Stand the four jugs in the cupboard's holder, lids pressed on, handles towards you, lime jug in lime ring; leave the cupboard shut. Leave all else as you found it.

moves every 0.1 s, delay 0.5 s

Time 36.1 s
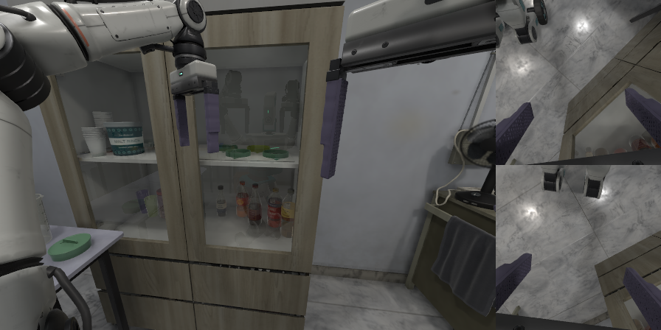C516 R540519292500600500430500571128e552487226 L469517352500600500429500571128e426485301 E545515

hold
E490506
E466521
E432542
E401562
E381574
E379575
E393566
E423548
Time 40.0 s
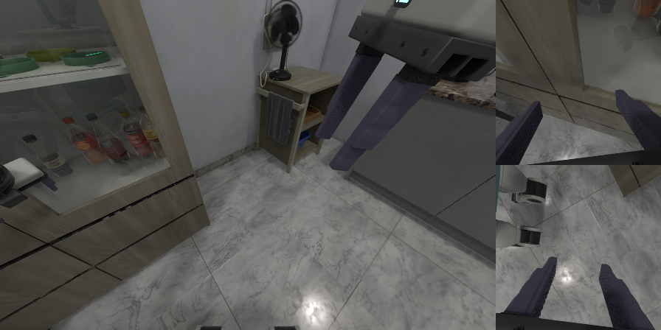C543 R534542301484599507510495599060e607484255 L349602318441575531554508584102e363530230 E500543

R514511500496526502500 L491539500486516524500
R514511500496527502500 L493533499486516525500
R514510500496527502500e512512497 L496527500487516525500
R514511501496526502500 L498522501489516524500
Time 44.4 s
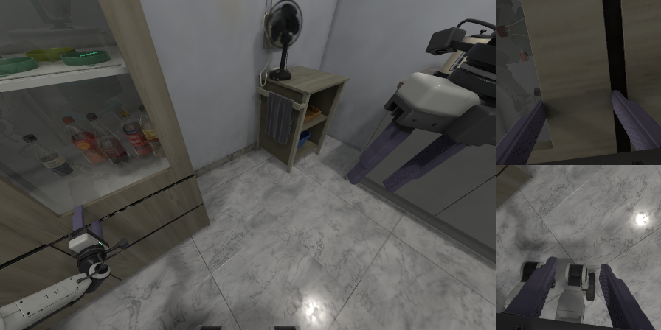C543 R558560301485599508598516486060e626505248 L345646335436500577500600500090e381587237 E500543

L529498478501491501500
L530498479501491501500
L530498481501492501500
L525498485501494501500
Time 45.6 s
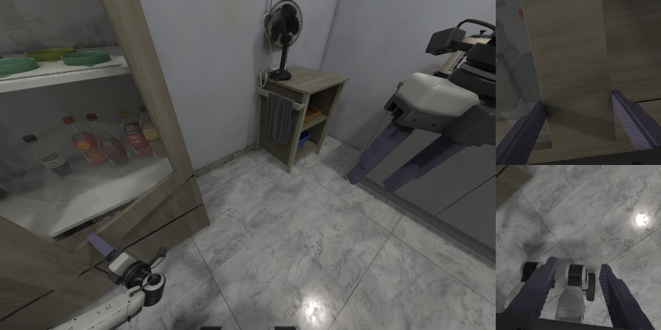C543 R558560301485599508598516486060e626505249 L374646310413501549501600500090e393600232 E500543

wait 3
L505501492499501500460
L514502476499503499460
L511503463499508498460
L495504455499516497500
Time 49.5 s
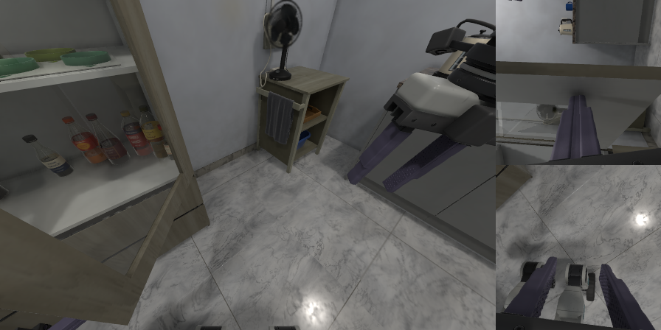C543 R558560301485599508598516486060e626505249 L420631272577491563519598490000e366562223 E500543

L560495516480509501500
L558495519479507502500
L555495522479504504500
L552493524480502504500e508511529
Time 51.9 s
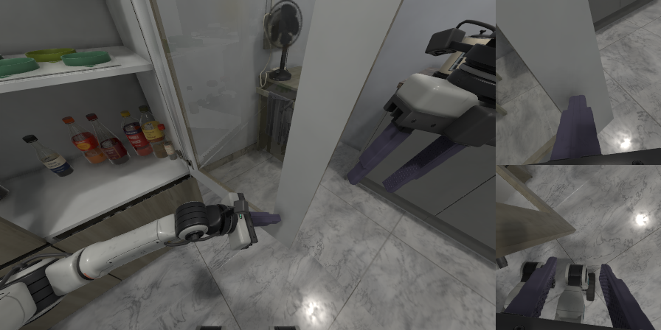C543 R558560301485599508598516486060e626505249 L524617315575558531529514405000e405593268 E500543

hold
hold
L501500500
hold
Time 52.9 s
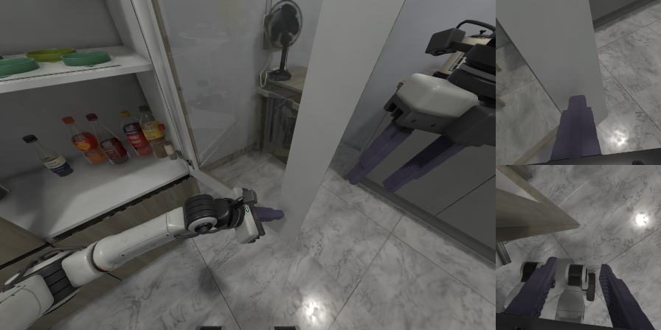C543 R558560301485599508598516486060e626505249 L526616317574560532532511406000e408593270 E500543

R498484484500523500500e500497494 L450479481495507515500
R497480482500524500500e499495495 L447482481494509517500
R497478481500524500500e497491495 L445485482493509518500
R495477481500524500500e495488497 L444488483492507519500
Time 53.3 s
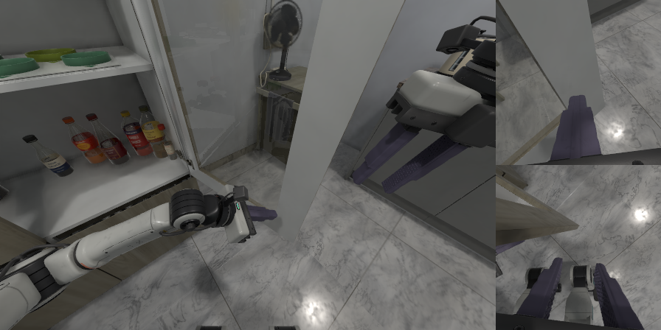C543 R558558299486599511593516468030e626504247 L516610313570565529530510405000e400587270 E500543

R491476485499524500500e490483501 L442491484492502519500
R487475490499523500500e485478503 L441493485492497518500
R483473495500523500500e480476509 L440495485492492518500
R479471500500524500500e475474512 L440495485492488518500
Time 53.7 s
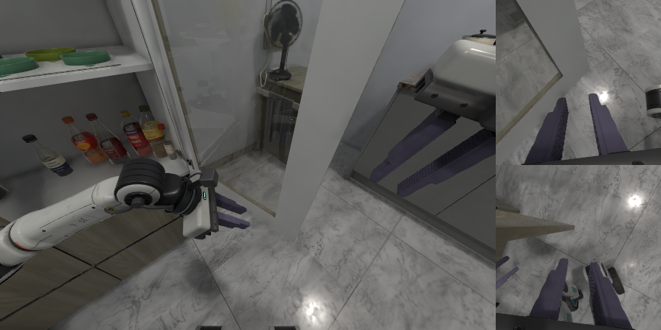C543 R557550291491598515576517437030e626502245 L492601305554582516517508402030e388571273 E500543

R475472506499523501500e469470510 L439496485492484518500
R473473510499521501500 L440498486493482517500
R476478510500517500500 L450498488494484514500e485482483
R482484508500512500500 L462499491495487511500e490482488
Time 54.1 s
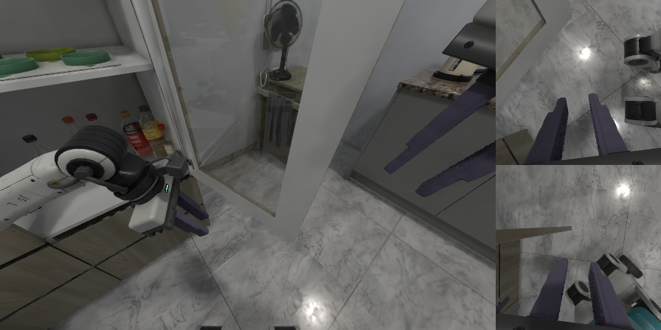C543 R551538286497598518548517414030e620493246 L467598299530595508520502402030e380560270 E500543

R491492505501506500500 L479499496498492506500e494489492
R498498502 Le498496497
L500500499500500501500
hold
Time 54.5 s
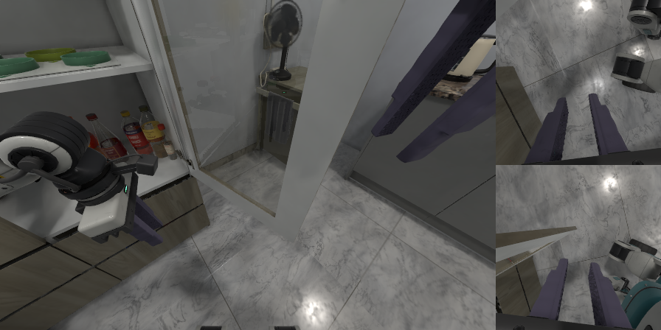C543 R540527290503599517519516403030e605480250 L442597293506600502542499409030e373552262 E500543

L500500500
R500496500e501497500 L500496500e500496500
R500490500e500490500 L500490500e500490500
R500483500e500483500 L500483500e500483500
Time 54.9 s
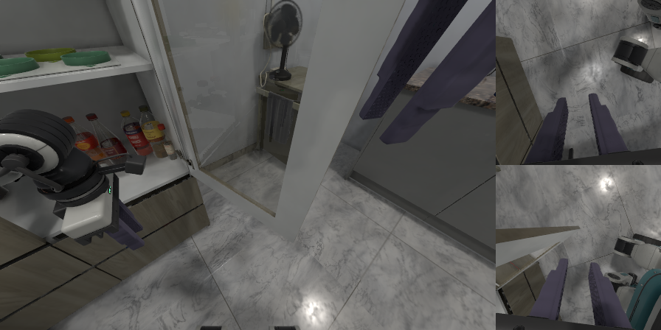C543 R538525291504598517514517402030e602478251 L437597291500600500549500413030e371549260 E500543

R500477500e500479500 L500477500e501479501
R500474500e499478500 L500474500e501478502
R500476500e499479500 L500476500e501479501
R500479500e500480500 L500479500e500479501
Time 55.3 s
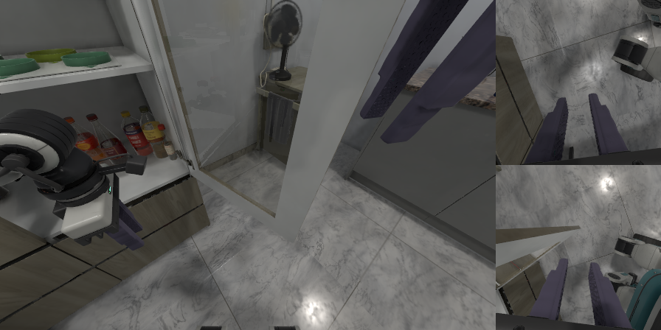C543 R538524291504598518514517402030e602478250 L437596291500600500549500413030e371549260 E500543

R500481500e500480500 L500481500e500480500
R500482500e501480500 L500482500e500480500
R500480500e500480500 L500480500e500479500
R500481500e500480500 L500481500e500480500
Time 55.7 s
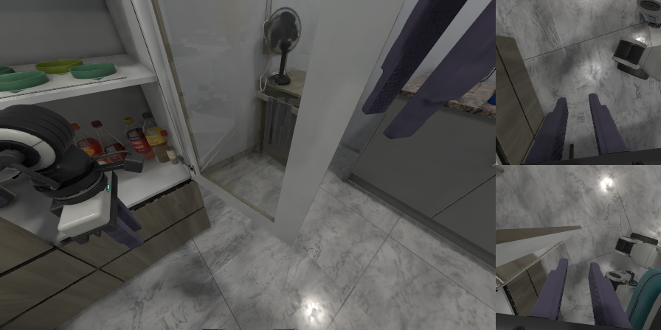C543 R538523291504598518514517402030e601478251 L437595291500600500549501413030e372549261 E500543

R500481500e500480500 L500481500e500481500
R500481500e501480500 L500481500e500481500
R500485500e502481500 L500485500e500481499
R500493500e502488500 L500492500e499488499
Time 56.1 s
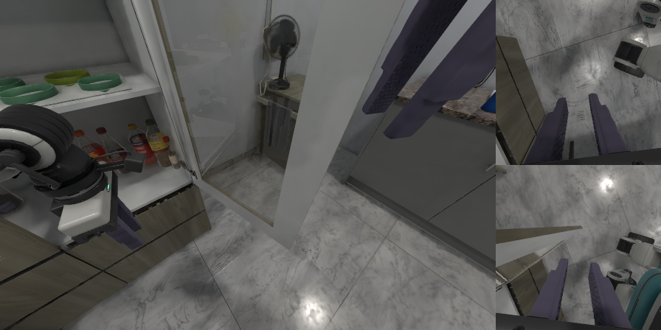C543 R538523291504598518514517402030e602478250 L437595291500600500549500413030e372548261 E500543

hold
hold
hold
hold
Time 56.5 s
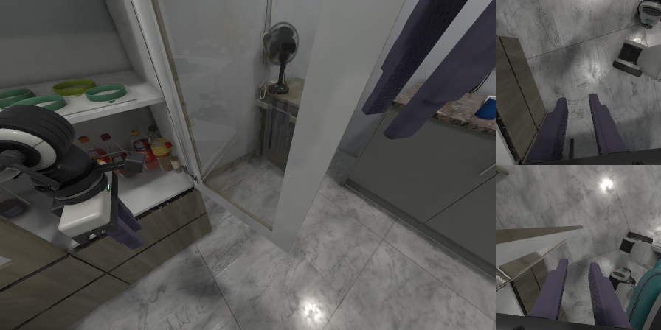C543 R538524291503598518514517402030e602478250 L437596291500600500549500413030e372549260 E500543

R500499500
B499500503
B496500511
B491500522
R499499499 B487500534
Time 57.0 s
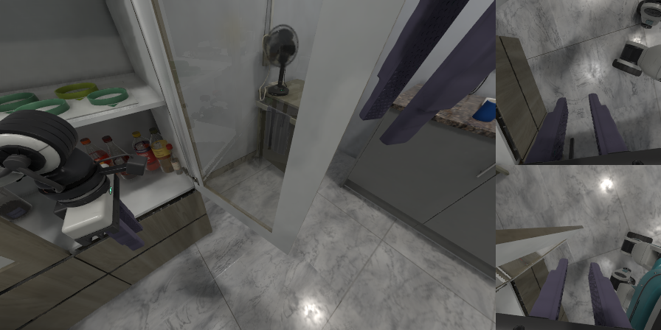C543 R538525291504598518514517402030e602478251 L437597291500600500549500413030e371549260 E500543

L499500499 B483499544
R499500500 B480499553
L500500499 B477499560
B474498567
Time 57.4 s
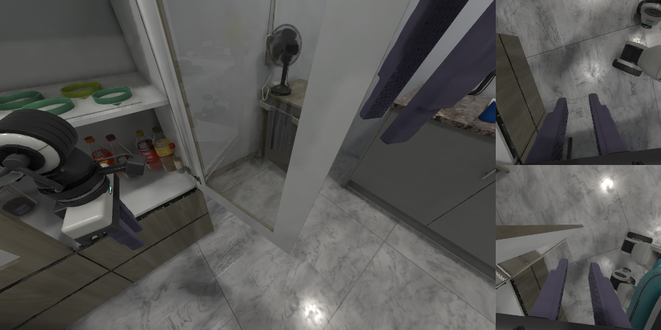C544 R538525291504598517514517402030e602478250 L437597291500600500549500413030e371549260 E500543

B473498572
R500499499 L500499499 B472498575
B471498576
B471498576
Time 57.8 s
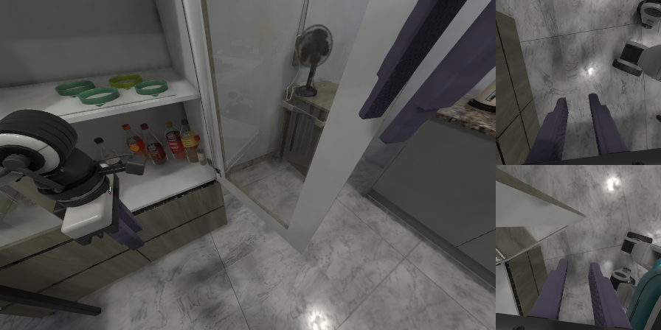C543 R538525291504598517514517402030e602478250 L437597291500600500549500413030e371549260 E500543

B471498574
B473498571
B475498566
B478499560
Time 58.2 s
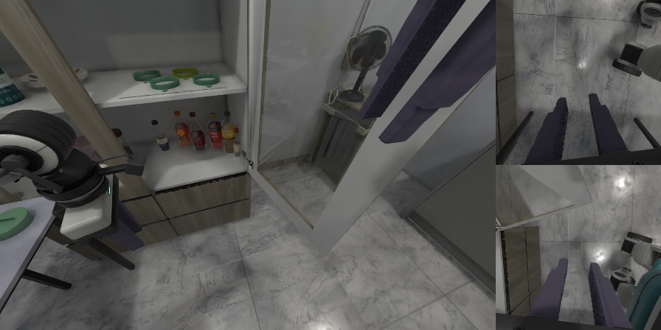C543 R537524291504598517514517402030e602478250 L437597291500600500549500413030e371549259 E500543

B480499552
B484499543
B488500533
L501500501 B492500522
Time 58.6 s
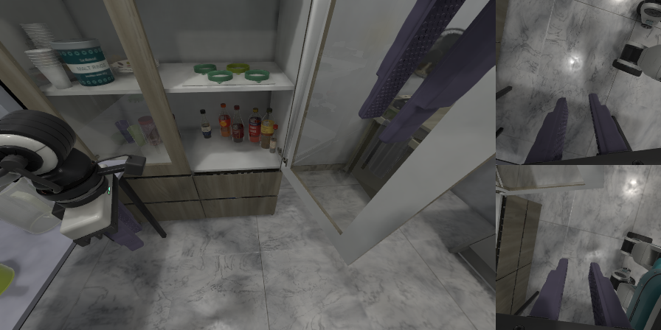C543 R537524291504598518514517402030e602478251 L437597291500600501549501413030e371549260 E500543

R501501501 B495500511
L501500501 B499500505
B504500508
B507500516
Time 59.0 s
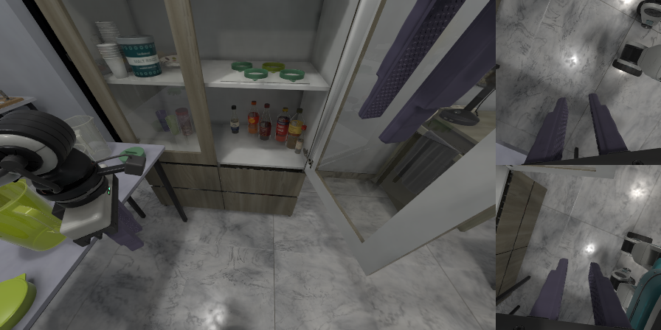C543 R537524291504598518514517402030e602478251 L437597291500600501549501413030e371549260 E500543

B510500526
B512501534
B515501542
R499500501 L499501500 B518501549
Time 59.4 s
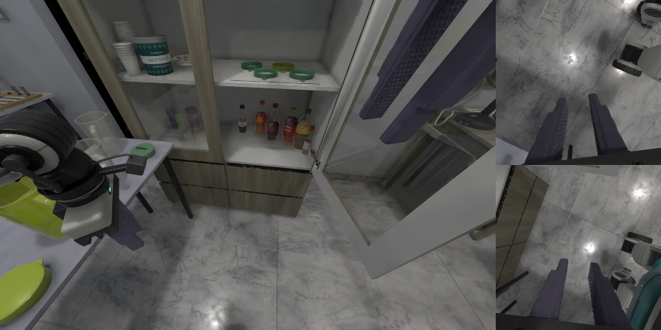C543 R538525291504598518514517402030e602478251 L437596292500600501549501413030e371549260 E500543

B520501556
B522501561
B525501567
B526502571
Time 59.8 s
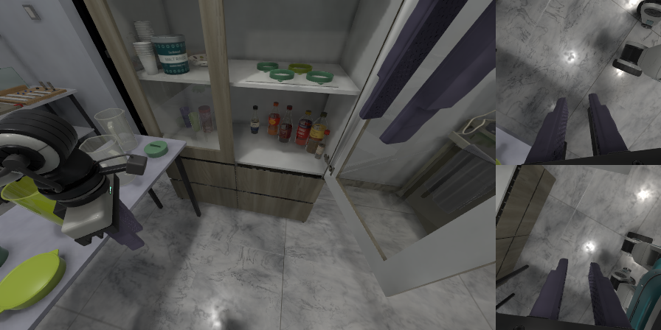C543 R538525291504598518514517402030e603478248 L437597291500600501549501413030e372549262 E500543

R499500501 L499500500 B527502575
B528502577
B529502579
B530502580
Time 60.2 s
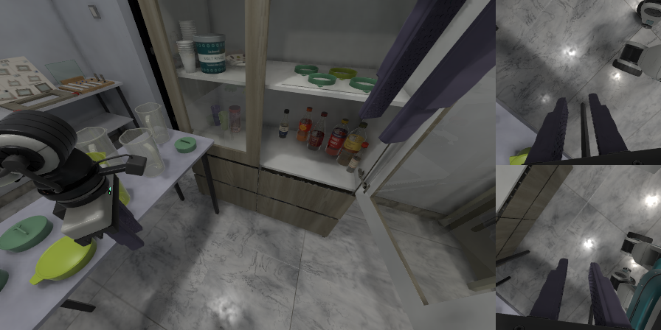C543 R538525291504598518514517402030e602478251 L437597291500600501549501413030e371549260 E500543

B530502580
B529502580
B528502578
B527502575
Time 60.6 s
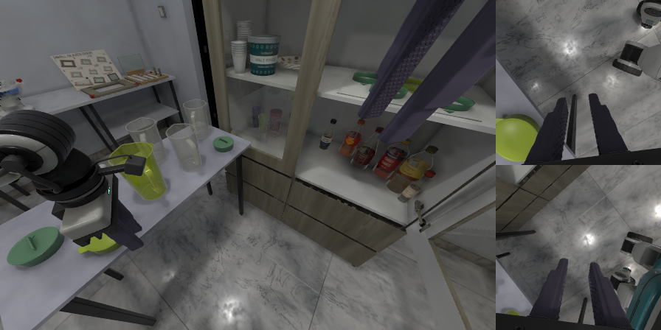C543 R537524291504598518514517402030e601478251 L436597291500600501549501413030e371549260 E500543

B526502571
B525502566
B523501561
B520501556
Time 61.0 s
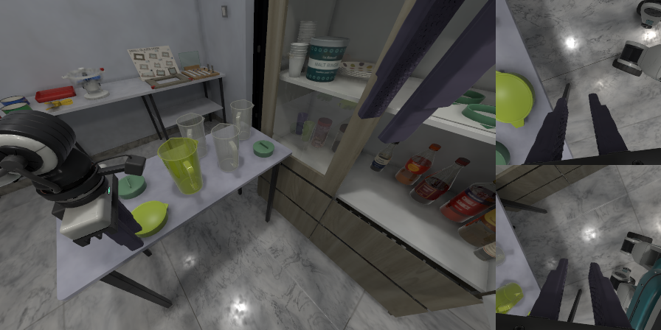C543 R537524291504598517514517402030e601478251 L436597291500600501549500413030e371549259 E500543

R501500499 L501500500 B518501549
B515501542
B512500534
B510500526
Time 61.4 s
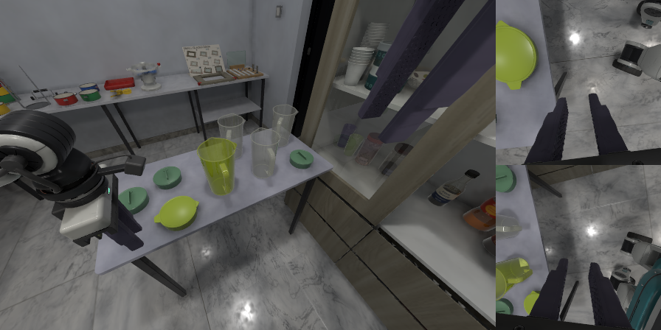C543 R537524291504598517514517402030e602478251 L437597291500600500549500413030e371549259 E500543

B507500518
R501500500 L501500501 B503500509
hold
hold
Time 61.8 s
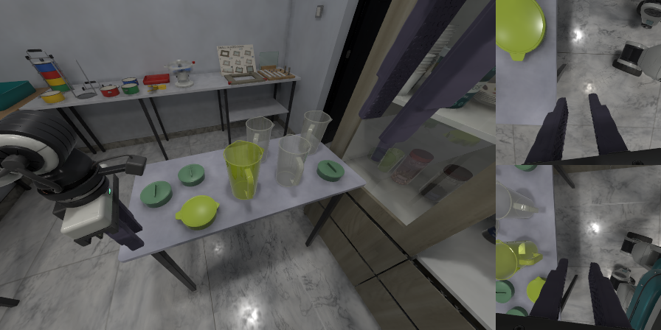C544 R538525291504598517514517402030e602478250 L437597291500600500549500413030e371549260 E500543

hold
L500500500
hold
hold
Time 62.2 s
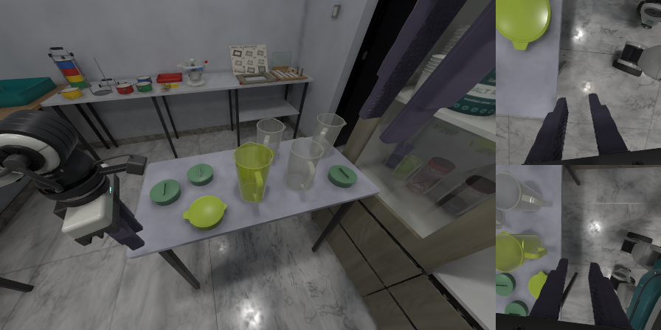C543 R538525291504598517514517402030e602478251 L437597292500600500549500413030e372549260 E500543

R505506502499492499500
R511514505498484499500
R521526510498488499500
R530535514
R533539515500501500500
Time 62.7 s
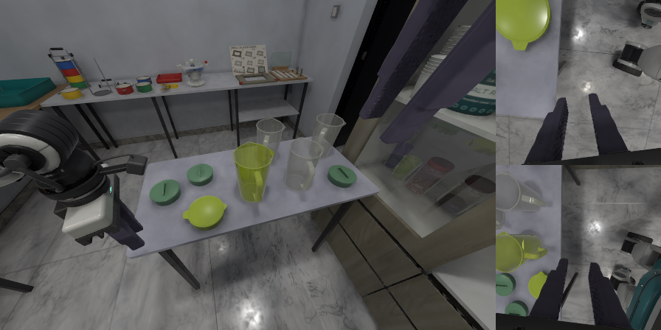C543 R538525291504598518514517402030e602478251 L437597292500600500549500413030e372549260 E500543

R534539516500503500500
R534539515
R533538514500498499500e522527494
R528532512500493499500
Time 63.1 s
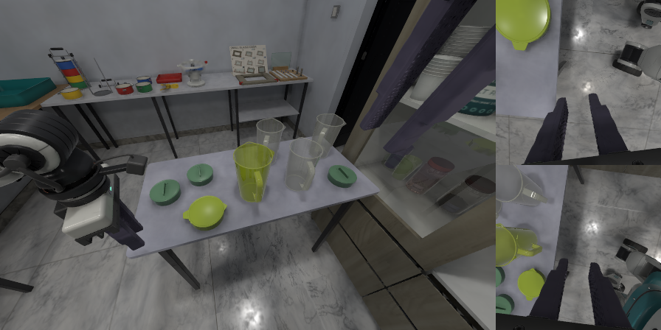C543 R545533294502599516529514405030e611487253 L437597292500600500549500413030e372549260 E500543

R521524508499491499500
R511513504499494499500
R503504501
R500500500
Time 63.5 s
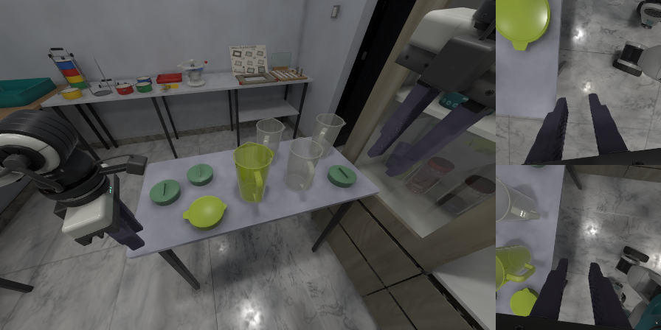C543 R560551301502599515527514405030e622500251 L437597291500600500549500413030e371549260 E500543

hold
hold
B507500502
B520500505
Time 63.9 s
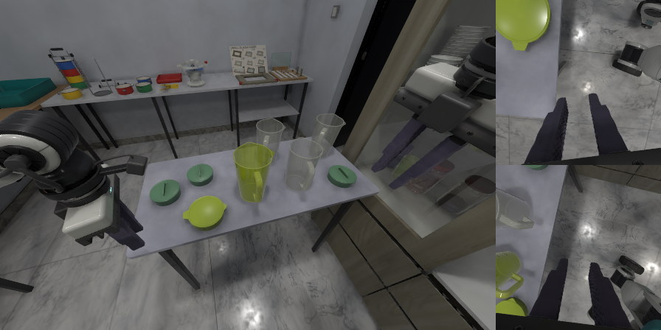C543 R567560304502599514537513408030e626506250 L437597291500600500549500413030e371549260 E500543

B534500508
B546500510
B554501512
B558501514
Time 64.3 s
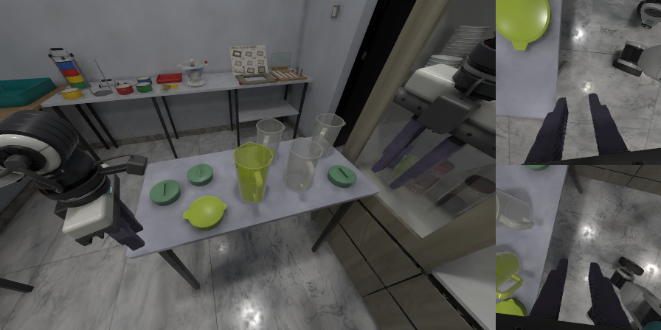C543 R567559304502599515536513408030e626506251 L437597292500600501549501413030e371549261 E500543

B559501514
B557501513
B551501512
B541500510
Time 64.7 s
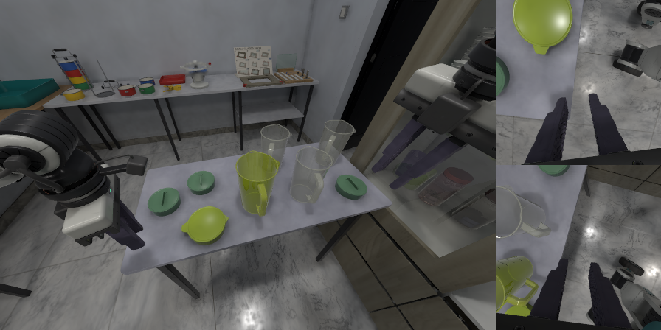C543 R567559304502599515536513408030e626505251 L437597292500600501549501413030e371549260 E500543

B530500507
B516500504
hold
hold
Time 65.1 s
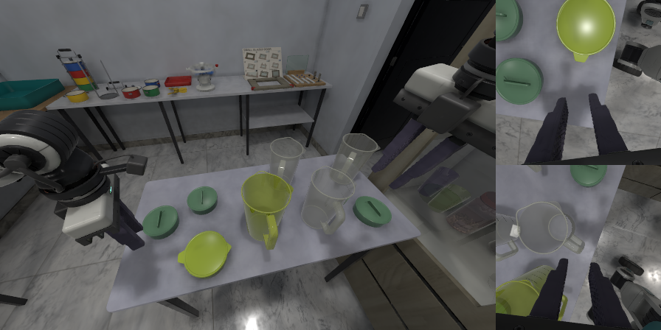C544 R567560304502599514536512408030e626505250 L437597291500600500549500413030e371549260 E500543

hold
hold
hold
hold
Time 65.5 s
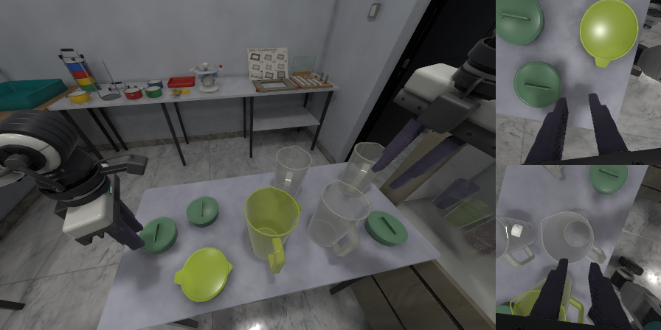C544 R567560304502599514536512408030e626505250 L437597291500600500549500413030e372549260 E500543

hold
R505507502499490499500
R512515505498480499500
R523527509497476499500
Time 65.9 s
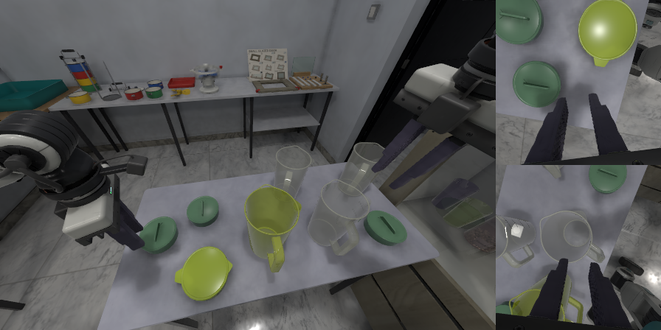C543 R567560304502599514536513408030e626505250 L437597291500600500549500413030e372549260 E500543

R532538513498476498500
R536543514498479498500
R537543514498481499500
R538542514499481499500
R539541513499481498500e506516491
